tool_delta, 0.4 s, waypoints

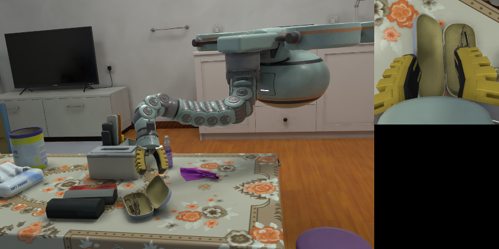R -134 379 1015, 14 73 -66, -90 -18 -39, 42. Camera 487, -2 24 97, 100 7 0

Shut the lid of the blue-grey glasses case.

R487460507492502487499
